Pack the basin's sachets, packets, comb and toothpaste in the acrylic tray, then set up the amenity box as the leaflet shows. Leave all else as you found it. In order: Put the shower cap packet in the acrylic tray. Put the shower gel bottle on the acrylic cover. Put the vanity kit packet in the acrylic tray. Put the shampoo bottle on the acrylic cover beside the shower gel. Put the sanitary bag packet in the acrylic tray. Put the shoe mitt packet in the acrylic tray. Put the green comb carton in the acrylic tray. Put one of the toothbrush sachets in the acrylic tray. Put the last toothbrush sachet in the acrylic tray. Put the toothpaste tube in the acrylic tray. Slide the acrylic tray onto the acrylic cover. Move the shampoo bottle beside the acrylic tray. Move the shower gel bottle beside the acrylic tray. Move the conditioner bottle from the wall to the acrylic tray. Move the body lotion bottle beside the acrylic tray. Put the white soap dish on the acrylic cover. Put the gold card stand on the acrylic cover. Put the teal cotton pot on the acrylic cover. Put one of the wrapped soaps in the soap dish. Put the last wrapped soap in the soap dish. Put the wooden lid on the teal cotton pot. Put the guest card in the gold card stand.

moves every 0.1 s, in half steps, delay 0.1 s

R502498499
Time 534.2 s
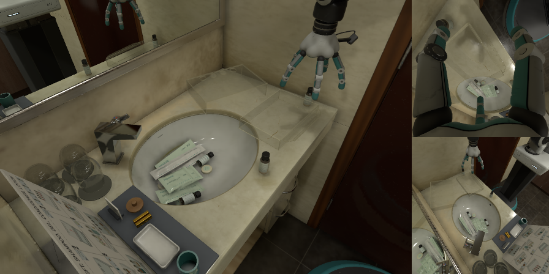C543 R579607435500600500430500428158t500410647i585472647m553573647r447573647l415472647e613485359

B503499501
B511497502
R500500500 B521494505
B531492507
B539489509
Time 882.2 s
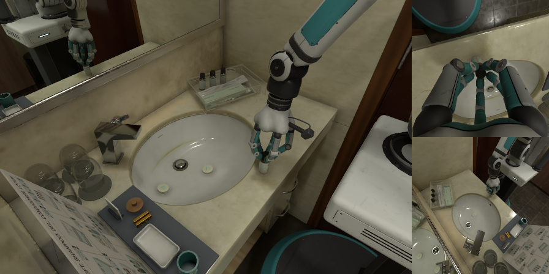C543 R539634382488598483404494528022t500482647i518494647m512516647r489515647l481494647e594489359

Rt500500499i499500499m500500499r501499499l505502500
R502500499m500500499l503501499
Rt500507496i491503495m495493496r506492495l506502496
Rt500512496i485505493m492489494r509487493l510503494
Rt500511496i485505493m492489494
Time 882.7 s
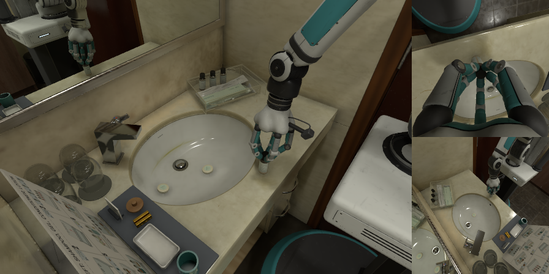C543 R539634382488598483404494528019t500484647i517495647m511515647r490514647l485495647e594489359

hold
Ri487504493r509487492l510503494
hold
hold
R502474501500504500500
R502448506500508500500
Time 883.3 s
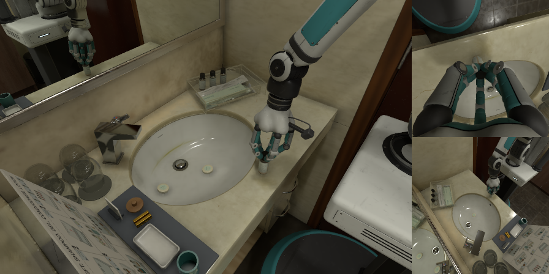C543 R539634382489598483404494528017t500485647i515495647m510514647r490514648l485495646e594489359

R499428525501520498500
R497422553503534495500
R492440592503540495500t500511494i487506492m493488493r511486491l511504494
R488466622503544495500t500512493i485506491m492487492r512485489l513505492
R484482636503546495500t500513493i484506490m491486491r513484488l514505492
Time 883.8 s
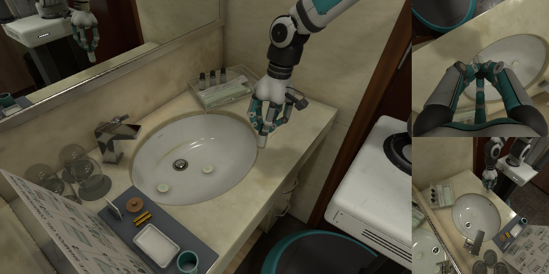C543 R538617397487598488415495552017t500485647i515495647m510514647r490514648l485495646e603487353

R485484638503544497500r512484489
R486484637503544497500
R488484637503546497500
R486484636504546499500
R486484636504546501500
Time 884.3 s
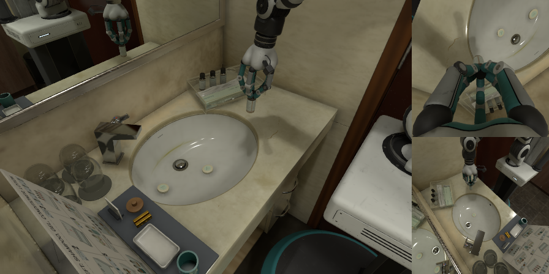C543 R533612437487599495447497585016t500486647i514495647m510514647r490514648l485495646e592492373

R486484636504546501500
R486482636504544501500
R486482636503544503500
R486482636503546503500
R486484636503546503500
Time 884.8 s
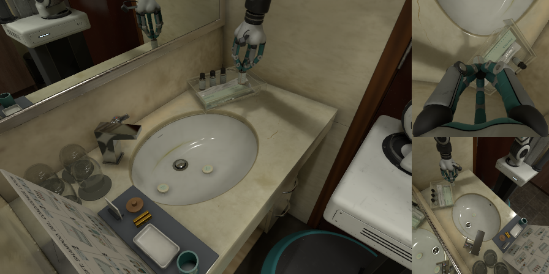C543 R529608474485599503486495599016t500486647i514495647m510514647r490514648l485495646e585503392

R485484634503544503500i485507491
R487484631504544505500
R487488625504544505500
R488516601504540505500
R492548573504534505500
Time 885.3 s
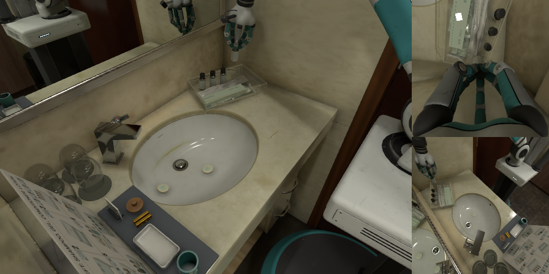C543 R526605505485598509523494597016t500486647i514496647m510514647r490514648l485495646e580518408

R494558537504524505500
R499548511503514503500
R499526498
R501510496
Rr513483488
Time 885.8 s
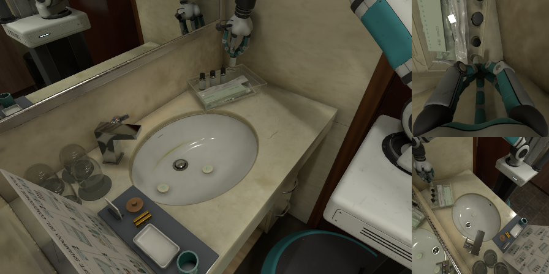C543 R525617513484598513538494592016t500486647i514496647m510514647r490514648l485495646e578529415

hold
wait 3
R499500498498500499500
R498502499494500493500
R498506499492500488500
R499508498492500488500
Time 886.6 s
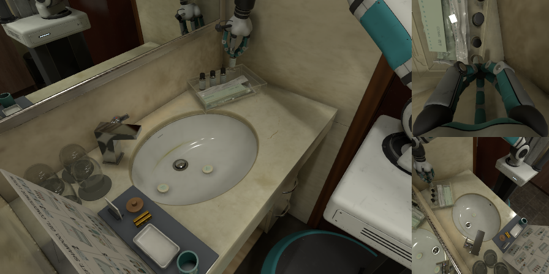C543 R525617512486598511537495593016t500486647i514496647m510514647r490514648l485495646e577530416

R501510498493500492500
R501510498
R501510498
R499504498
hold
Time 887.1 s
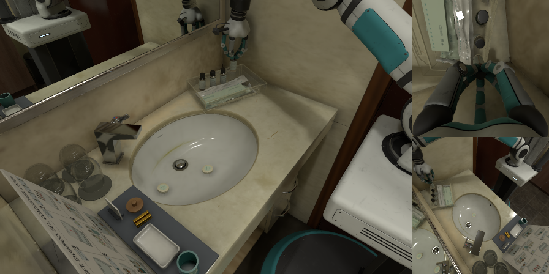C543 R525621512492599506537497593016t500486647i514496647m510514647r490514648l485495646e575537419

R501498498
Ri486506492l514505492
R502498499
hold
hold
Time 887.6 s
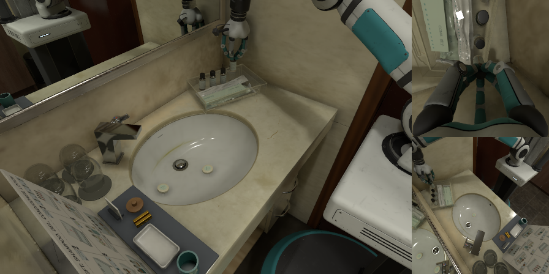C543 R525621512492599507537497593016t500486647i515496647m510514647r490514648l485495646e575537419

R501512498
R501528498
R501538498
R501536498
R501530498
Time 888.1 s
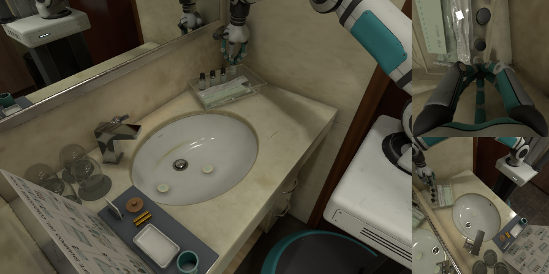C543 R525626512492599507537497593016t500486647i515496647m510514647r490514648l485495646e574539420

R501522498
R501518498
R501514498
hold
R502500499
